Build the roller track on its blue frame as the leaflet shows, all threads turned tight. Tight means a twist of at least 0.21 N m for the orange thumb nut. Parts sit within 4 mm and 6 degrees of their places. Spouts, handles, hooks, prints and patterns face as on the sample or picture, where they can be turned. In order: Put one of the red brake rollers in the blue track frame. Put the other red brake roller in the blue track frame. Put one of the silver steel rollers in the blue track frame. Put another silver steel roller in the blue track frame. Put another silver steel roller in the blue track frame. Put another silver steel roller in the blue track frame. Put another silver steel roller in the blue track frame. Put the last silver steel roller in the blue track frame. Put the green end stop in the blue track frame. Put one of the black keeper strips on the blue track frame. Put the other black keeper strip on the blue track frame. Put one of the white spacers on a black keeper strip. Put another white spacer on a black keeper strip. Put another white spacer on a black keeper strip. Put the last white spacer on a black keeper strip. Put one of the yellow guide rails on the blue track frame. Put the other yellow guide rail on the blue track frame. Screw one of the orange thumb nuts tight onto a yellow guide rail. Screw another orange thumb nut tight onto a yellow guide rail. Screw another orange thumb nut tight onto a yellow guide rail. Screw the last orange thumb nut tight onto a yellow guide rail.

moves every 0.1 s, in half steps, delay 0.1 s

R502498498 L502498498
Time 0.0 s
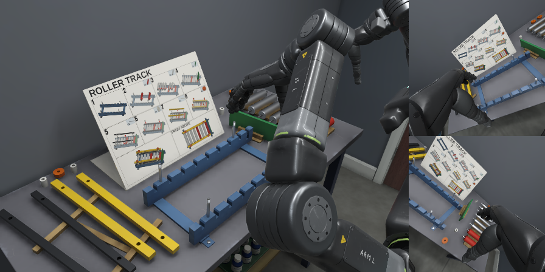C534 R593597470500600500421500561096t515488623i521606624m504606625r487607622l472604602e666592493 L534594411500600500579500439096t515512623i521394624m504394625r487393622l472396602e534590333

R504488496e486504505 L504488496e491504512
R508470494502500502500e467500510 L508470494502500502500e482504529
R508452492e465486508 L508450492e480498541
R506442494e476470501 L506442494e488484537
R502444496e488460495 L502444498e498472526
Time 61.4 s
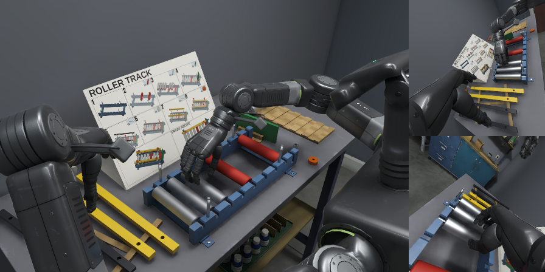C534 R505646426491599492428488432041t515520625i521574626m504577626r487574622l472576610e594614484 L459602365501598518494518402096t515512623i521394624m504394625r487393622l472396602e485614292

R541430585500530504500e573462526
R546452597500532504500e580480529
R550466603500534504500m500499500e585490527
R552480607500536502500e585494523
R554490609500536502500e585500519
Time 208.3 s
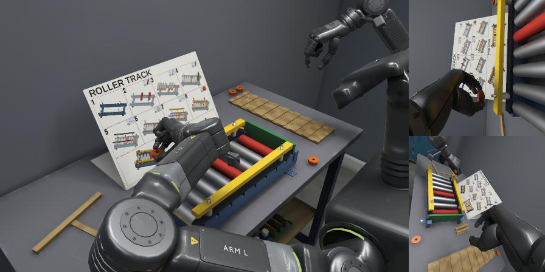C534 R587602499483598498402483489013t515527625i515566625m507543574r490540566l479539559e669612484 L476633426433573512503519402022t514474624i524436626m506437625r490457556l478459551e481593323

L500498496
hold
L504500494502500502500
L512506493504500504500
L521514489506500506500
L523520487506500508500
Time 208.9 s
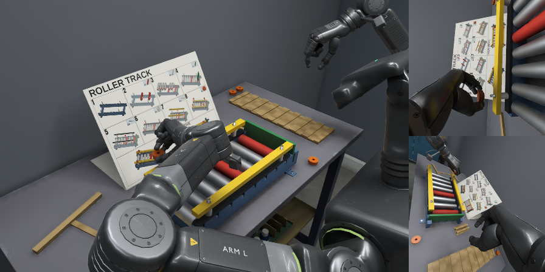C534 R587602499483598498402483489013t515527625i515566625m507543574r490540566l479539559e669612484 L477634426432572513502521402022t514474624i524436626m506437626r490457556l478459551e481594322

L515518491e498502504
L498516498502500504500
L486510505
L482512507
L488510505
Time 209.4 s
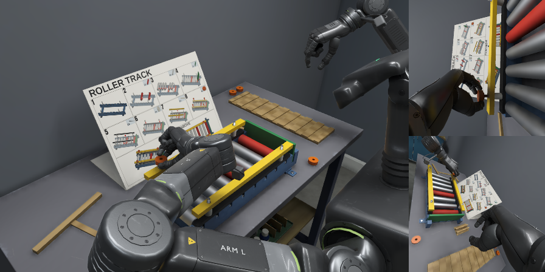C534 R587602499483598498402483489013t515527625i515566625m507543574r490540566l479539559e670612484 L477638425429569515502523403022t514474624i524436626m506437626r490457556l478459551e480595323

L498512498
L504512494t503488497m500505498
hold
Lm500504498
Lt502487497m500505498
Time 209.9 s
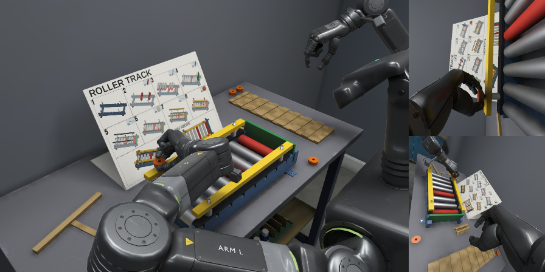C534 R587602499483598498402483489013t515527625i515566625m507543574r490540566l479539559e670612484 L477640426429568515502523403022t514474624i524436626m506437625r490457556l478459551e479597324

Lt502486497i498509498m500506498
L500500498500502500500t503484496i498510497
L500500496500516500500
L500500492500530498500
L499500490500540498500i498509497
L498500492500540500500t502488497i499507498m500505498
L498500494500528500500t501496499i500503499m500502499
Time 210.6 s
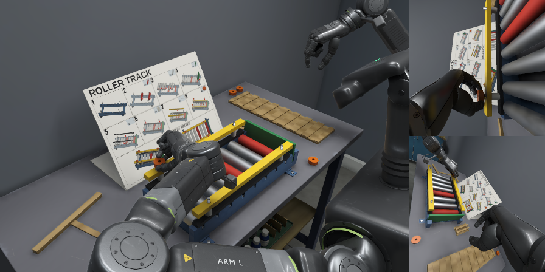C534 R587602499483598498402483489013t515527625i515566625m507543574r490540566l479539559e670612484 L477640425432569526487523404022t514474624i524436626m506438626r490457556l478459551e479600316

L500498496t500501500i501500500m500499500
L500496498t500502500i500499500
L500496498498500498500t500502500i499498500m500498500
L498496500493502488500t500502500i499498500m500497500e506480502
L496496500487502477500t500505500i499494500m500492500r500501501l500501501
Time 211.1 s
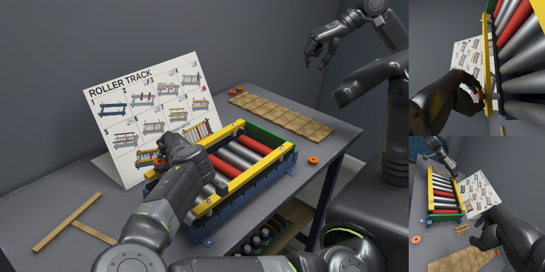C534 R587602499483598498402483490013t515527625i515566625m507543574r490540566l479539559e670612484 L477640425436570533475523406026t514476624i524434626m506436626r490457556l478459551e480601311

L494494500482504469500t501509500i500489500m500486500r500501502l501502503
L494494500480504465500t501509500i500489499m500487500r500501505l501502505
L494494502478504463500t501504500m500493500r500501504l500501504
L494496502478504463500r500501507
L494498502478506463500l500500502
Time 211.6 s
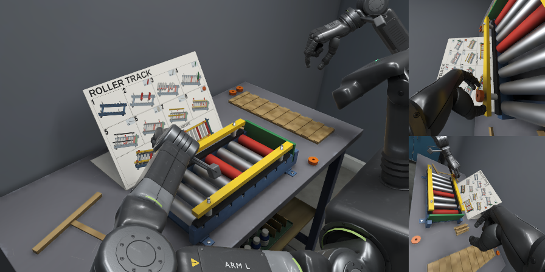C534 R587602499483598498402483489013t515527625i515566625m507543574r490540566l479539559e669612484 L476640425458588522477514404048t515485624i524422625m506422626r490459561l478461556e482594315

L496500502478506463500r500501504
L496500502478506463500l501500502
L496498502478504463500r500500501e491504544
L494498502480504465500l500500502
L496498504482504469500
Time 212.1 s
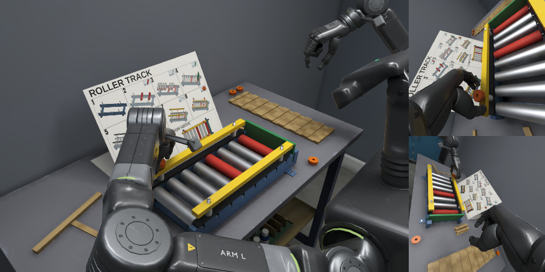C534 R587602499483598498402483489013t515527625i515566625m507543574r490540566l479539559e669612484 L475641426485599508476504403048t515485624i524421625m506422626r490460566l479461558e480596322

L501500514489502479500
L504498526
L498498532
L486496529
L484498531e502496538
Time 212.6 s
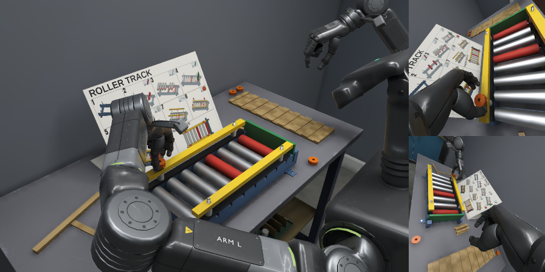C534 R587602499483598498402483489013t515527625i515566625m507543574r490540566l479539559e670612484 L475641430500600500474500403055t516491625i524421625m506422626r490460566l478461559e479597332

L494498536t499491500
L512498535t500488499
L528498528t502487499
L539498512t506487500
L542496496t508491500
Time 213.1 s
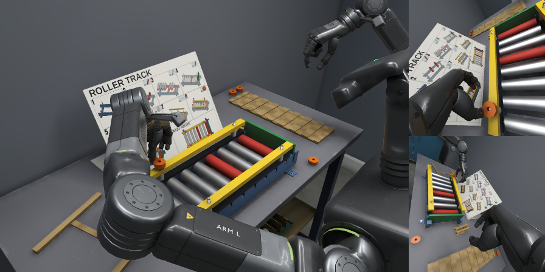C534 R586602499483599498402483489013t515527625i515566625m507543574r490540566l479539559e670612484 L475641437500600500474500403050t508486623i524421625m506422626r490460566l478461559e479596338

L533498478t509497501
L520500465t506502501
L502500462t500506501
L488500463t498507500e500500468
L475498475t496507500
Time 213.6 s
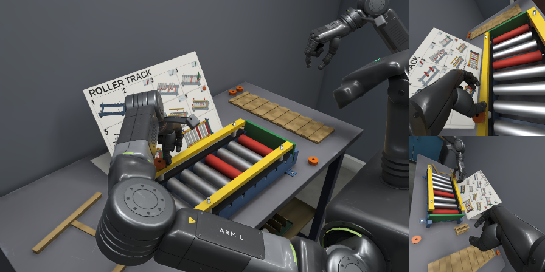C534 R587602499483598498402483489013t515527625i515566625m507543574r490540566l479539559e670612484 L482641433500600500474500403041t519478624i524421625m506422626r490460566l478461559e479595333

L465500484t494508500
L460498500t492508500
L461500514t489506500
L474500529t487500499
L494498538t491495499
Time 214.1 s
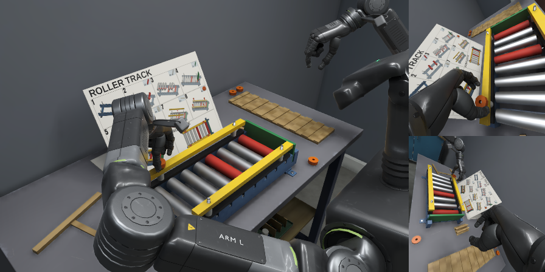C534 R587602499483598498402483489013t515527625i515566625m507543574r490540566l479539559e669612484 L475641431500600500475500403056t518492624i524421625m506422626r490460566l478461559e479596332

L512496535t495492500
L527496526t500492500
L535496510t503493500
L540496496t507493501e504488496
L535498480t510496501e503488480
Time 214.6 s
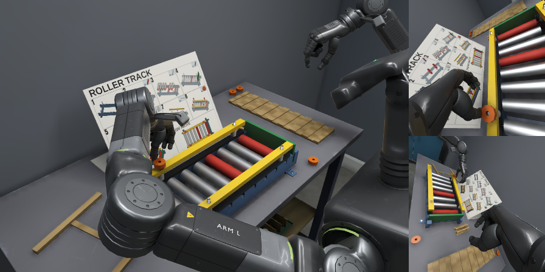C534 R587602499483599498402483489013t515527625i515566625m507543574r490540566l479539559e669612484 L477641438500600500474500403049t504486623i524421625m506422626r490460566l478461559e479596338

L524500465t511500502e502492468
L504502458t510505501e498502466
L486502461t507508501e496510468
L472502470t503509501e495510482
L463502482t499509501e496508494
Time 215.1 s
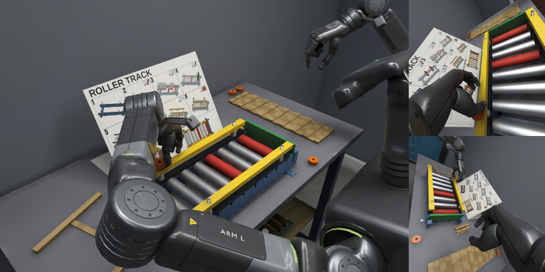C534 R587602499483598498402483489013t515527625i515566625m507543574r490540566l479539559e669612484 L481641432500600500474500403041t520478624i524421625m506422626r490460566l478461559e480594332

L462500500t496508500
L465502514t493506500
L476500529t491502500
L492498536t490495500
L510498535t491490500
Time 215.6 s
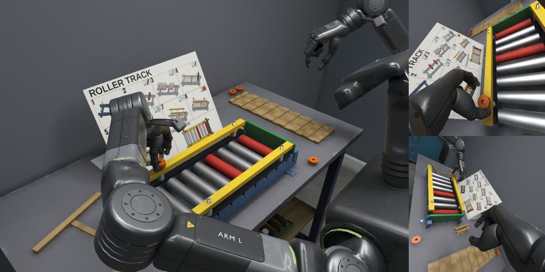C534 R587602499483599498402483489013t515527625i515566625m507543574r490540566l479539559e669612484 L474641433500600500475500403061t518497624i524421625m506422626r490460566l478461559e479596336

L526498528t495486499
L537496514t501485500
L542496498t506486500
L537496480t511491501e503488482
L526500465t511498501e502492468
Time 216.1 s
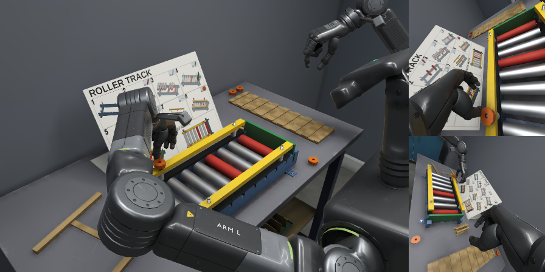C534 R587602499483598498402483490013t515527625i515566625m507543574r490540566l479539559e670612484 L480641438500600500474500403042t507478623i524421625m506422626r490460566l478461559e480595337

L506500460t509503501e500496466
L488502461t506506501
L472500472t501507501
L465502480t497509501
L469504476t494510500
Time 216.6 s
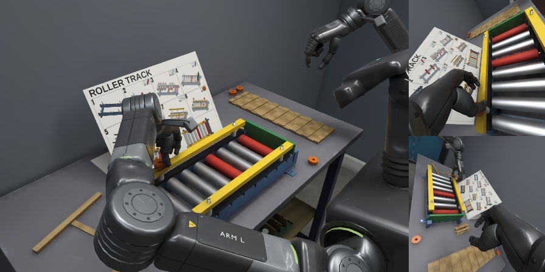C534 R587602499483598498402483489013t515527625i515566625m507543574r490540566l479539559e670612484 L479641430500600500475500403043t522479624i524421625m506422626r490460566l478461559e479595330

L476504469t491508500
L486502473t490504500
Lt496500500
Lt500497500
hold
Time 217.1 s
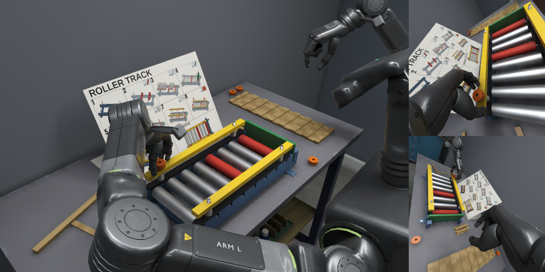C534 R587602499483599498402483489013t515527625i515566625m507543574r490540566l479539559e670612484 L475642426500600500475500403052t513488624i524421625m506422626r490460566l478461559e479597327

hold
L505496512
L506496526
L496496534
L484498529
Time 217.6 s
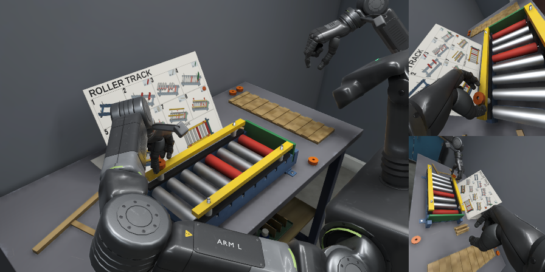C534 R587602499483598498402483489013t515527625i515566625m507543574r490540566l479539559e670612484 L476641428500600500474500403049t515485624i524421625m506422626r490460566l478461559e479596329

L484498531t499494500e502498536
L494498536t498490500e504494538
L512498535t499487500e504494534
L528496528t502486500e505492524
L539498510t505488499e504492508
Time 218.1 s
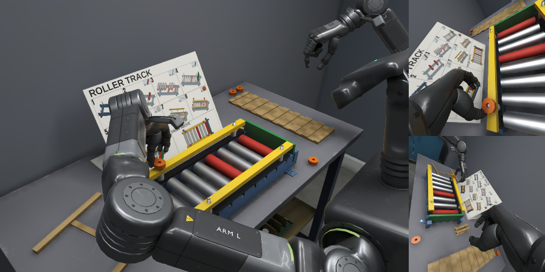C534 R586602499483599498402483489013t515527625i515566625m507543574r490540566l479539559e669612484 L474641436500600500475500403054t510490624i524421625m506422626r490460566l478461559e479596337

L542498494t508492499e502492494
L533500476t508498500e501492480
L520500467t505503501
L502498462t500506501
L488500463t498507501
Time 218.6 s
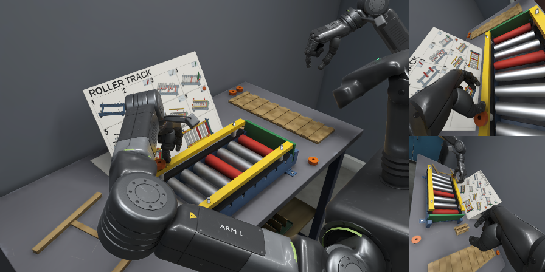C534 R587602499483598498402483490013t515527625i515566625m507543574r490540566l479539559e670612484 L482641435499600500474500403041t517478624i524421625m506422626r490460566l478461559e480594335

L474500472t497508501
L463500484t495509500
L460500500t493508500
L461500514t489506500
L476498529t488499499
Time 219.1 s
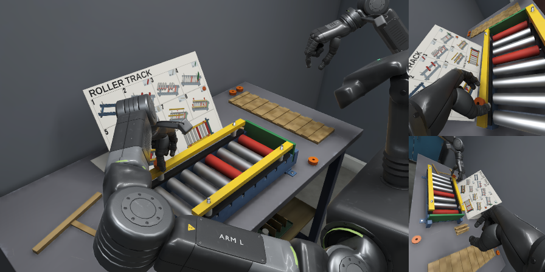C534 R587602499483598498402483489013t515527625i515566625m507543574r490540566l479539559e670612484 L477641430500600500475500403053t522489625i524421625m506422626r490460566l478461559e479596331

L494498538t491494499
L514496535t495492499e506490534
L529496526t499491500
L535496510t503493500
L538496494t507493501
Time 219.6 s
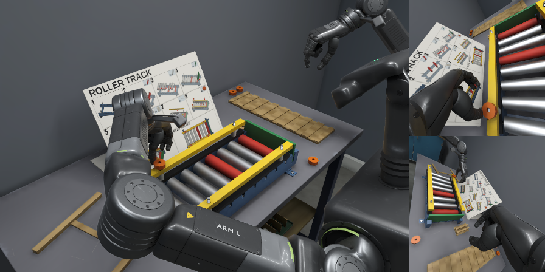C534 R587602499483599498402483489013t515527625i515566625m507543574r490540566l479539559e669612484 L475642437500600500475500403052t506488623i524421625m506422626r490460566l478461559e479595338

L533498478t510496501
L524500465t511501502
L513500449t510506502
L502500440t504504501i500503500m500503500
L475502446t499501500i500501500m500502499e498506458
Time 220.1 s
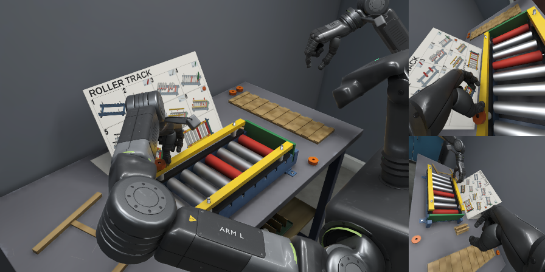C534 R587602499483598498402483490013t515527625i515566625m507543574r490540566l479539559e670612484 L482641433499600500474500403041t516477624i524421625m506422626r490460566l478461559e480594333

L454500467t498493499i500503500m500503499r500500499l501500499
L459500486t498501500m500502500r499500500l501500500
L480498495t499499500
Lt499504500i500502500r500500501l500500501
hold
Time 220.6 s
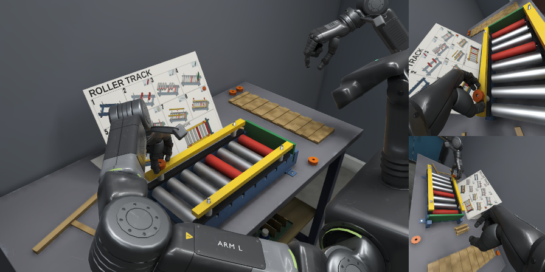C534 R587602499483599498402483489013t515527625i515566625m507543574r490540566l479539559e670612484 L475642426500600500475500403038t515478624i524424625m506425625r490460566l479461559e479596327

hold
L500498498500464500500t501500500i500499500
L500500498500428500500t501493499i500502500m500503499r500500499l500500499
L502498498500408500500t500498500m500502500l501500500e535428486
L502498498500406500500t500494499i499504500m500503499l500500499
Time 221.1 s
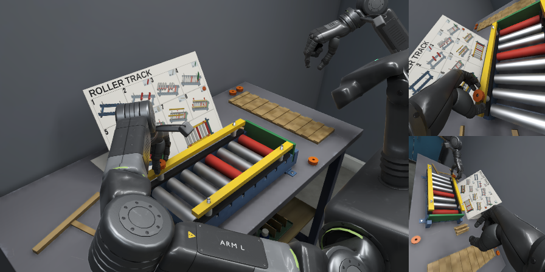C534 R587602499483599498402483489013t515527625i515566625m507543574r490540566l479539559e670612484 L475642426500600500496500400038t515479624i524426625m506426625r490460566l479461560e481593325

L500498498500406500500t501487498i499507499m500507499r500500497l500500498e535434520
L500498498500404500500t501484497i499508499m500508498l501500497e514472531
L500498498500402502500t500505501i501498500m500498501r500500501l500500501e497500544
L498498500502396502500t500508501i501496501e500498564
L498498500502390500500t500509501i501495501m500496501l500500502
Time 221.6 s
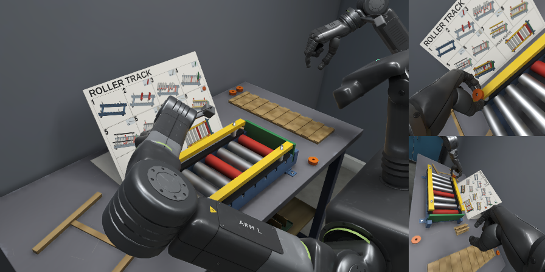C534 R587602499483598498402483489013t515527625i515566625m507543574r490540566l479539559e669612484 L476642426500600499567499426026t515472623i523432625m506431625r490460564l479461557e486581329

L500496498500388500500t500504500i500498500m500499500
L502496498500388500500t500497500i500503500m500503500e540468605
L502498498498386500500t500494500i500506500m500505500
L502498498500394500500m500505500
L502498498500430500500t500496500i500506500m500505500
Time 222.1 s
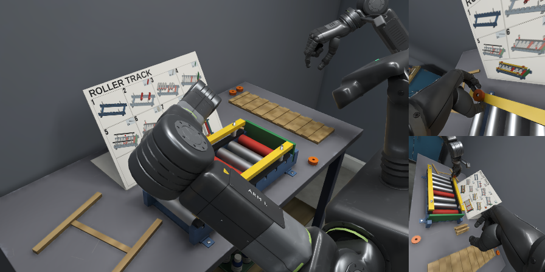C534 R587602499483598498402483489013t515527625i515566625m507543574r490540566l479539559e669612484 L475641426500600500600500508031t515476624i524430626m506430625r490460566l479461559e493576350

L500498496500472500500t500496500i500506500m500501500
L500498494500498500500i499503499m500502499
L502500494500512500500t501489497i499505498m500506497r500500498l500500498e502494494
L502500496500544500500t502481494i498508497m500509496r500500497
L500500496498582498500t502479494i498510497m500509497l501500497
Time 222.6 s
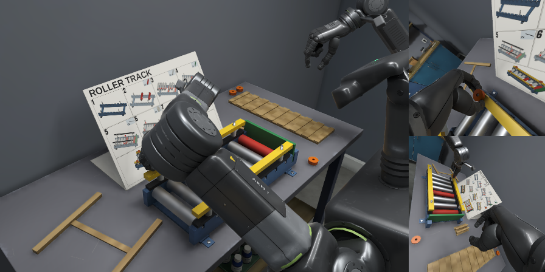C534 R587602499483598498402483489013t515527625i515566625m507543574r490540566l479539559e669612484 L475642426500600500593500535025t515474625i524434626m506433625r490460566l479461559e495576357

L500498496500606498500t501481494i498511497r500500497e463514408
L500498498500610498500r500500497l501499498
L500498498502612500500r500500497l501499498e461538406
L500500498502612500500r500500497l500500498
L500498498502610500500l500500498e467554420
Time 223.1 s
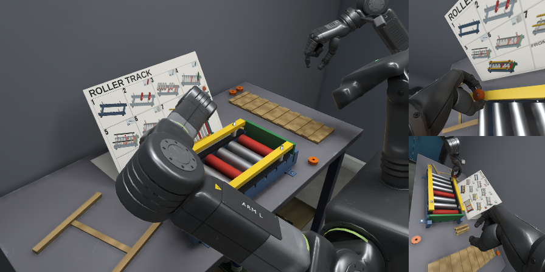C534 R587602499483598498402483489013t515527625i515566625m507543574r490540566l479539559e669612484 L475642426500600499591499459023t516472624i524434625m506434625r490460561l479460555e488580338

L500500498500608500500t500481494r500499497l500500498
L502498500500604500500
L502498500500600500500e467580478
L502498500500600500500r499499499l500499499e462600500
L500498498500604498500
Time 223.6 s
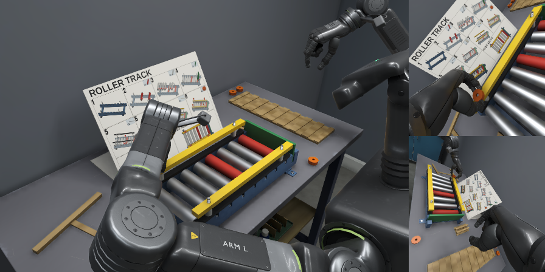C534 R587602499483598498402483489013t515527625i515566625m507543574r490540566l479539559e669612484 L475642426500600499527499404023t514473624i524435625m506434625r490459557l479460552e480595324

L500498498502586498500
L502498500502550500500i499509497r500499499l500499499
hold
hold
hold
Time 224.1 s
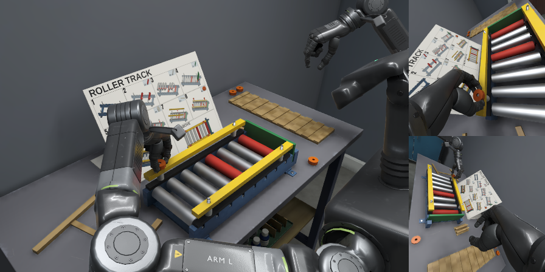C534 R587602499483598498402483489013t515527625i515566625m507543574r490540566l479539559e669612484 L475642426500600501473501404023t515473624i524435625m506435625r490458556l478458551e476607327

L502498500498524500500t501476492i498511497m500508497r500499500
L502498498498548500500t502471489i498513496m500510496
L502498500498564500500t502470489
L504498500500566500500t502469488i498516495m500512495
L504498500500566500500
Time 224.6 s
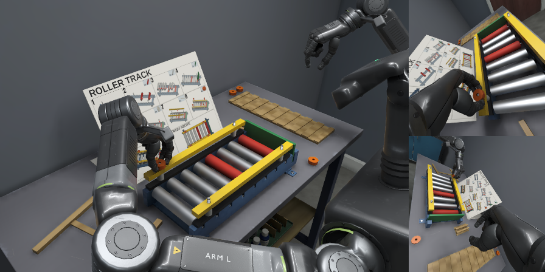C534 R587602499483599498402483489013t515527625i515566625m507543574r490540566l479539559e669612484 L475642426500600500450500413022t515473624i524435625m506435625r490457556l478458551e475610332

L504498498500562500500
L504498498498542500500
L504498498498520502500
hold
hold
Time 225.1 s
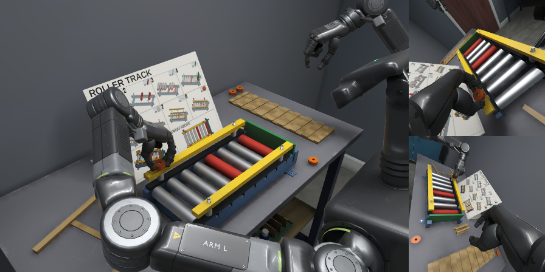C534 R587602499483599498402483489013t515527625i515566625m507543574r490540566l479539559e670612484 L475642426501600501421501439022t516473624i525435625m506436624r490457556l478458551e475612342

hold
L504496498t500484496i498508498m500506498
L504494498498494500500t500499500i500501500m500501500
L504494498498462500500t500501500i500499500m500499500e498490468
L504496498500426502500t500501500i500498500m500498500
L502496496500402502500t500500499i500497500m500497500e501478418
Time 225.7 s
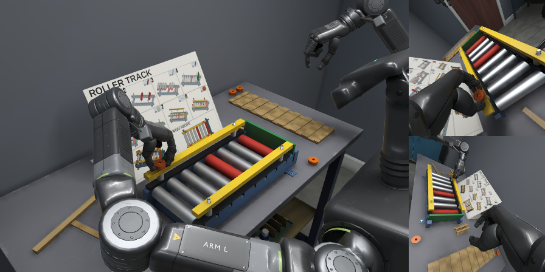C534 R587602499483599498402483490013t515527625i515566625m507543574r490540566l479539559e670612484 L475641426500600500430500428027t516476625i525434626m506435625r490457556l478458551e475611341

L502496496500396500500t501501499i500497500m500497500
L502498496500394500500t500503500i500495500m500495500r500502503l500501503
L502500498502402500500t499497500i499504500m500503500r500503510l501503509e510462463
L500496500502432500500i499506500
Lt499495500
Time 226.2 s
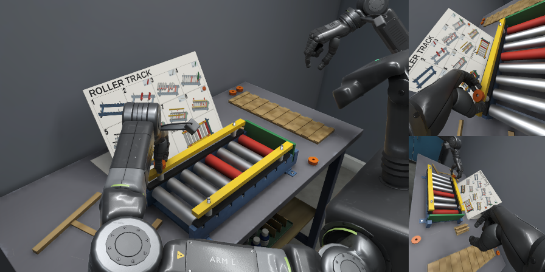C534 R587602499483598498402483489013t515527625i515566625m507543574r490540566l479539559e670612484 L476641426500600500506500400029t516476624i524432626m506432625r490460563l479461557e476605325

Lt500501500i500506500m500505500
L500500498500504500500t500495499i499503499m500503499
L500502496500506500500t502482495i498508497m499507497r500500498l500499498
L500502496500512500500t503470490i498512495m499511494r500500497l501500497
L500502496500534500500t503469489i498514495m499513495r500500497l501500497
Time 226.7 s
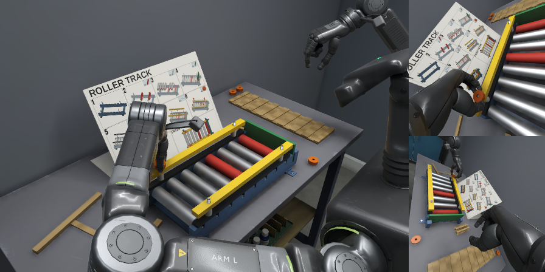C534 R587602499483598498402483489013t515527625i515566625m507543574r490540566l479539559e670611484 L476641426500600500510500400023t516474624i523437625m506435625r490460565l479461559e477603324

L500502498500562500500i498515495m500514495r500500497l501500497
L500502498500580500500r500500497
L500502498500586500500t499471490m500513495r500500497l500500498e491526550
L500500498500588500500t497471489r500500497l500500498
L502500498500582498500
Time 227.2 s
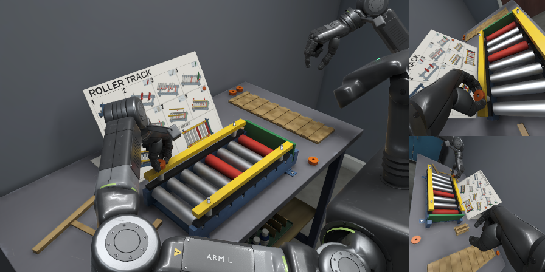C534 R587602499483598498402483489013t515527625i515566625m507543574r490540566l479539559e670611484 L475641426499600500458500409021t520473624i524437625m506437625r490460560l479461555e475608329

L502500498500556498500t495471489m500511495r500499497l500499498
hold
L502500496500508500500
Lt492471489i498516494r500499499l500499499
hold
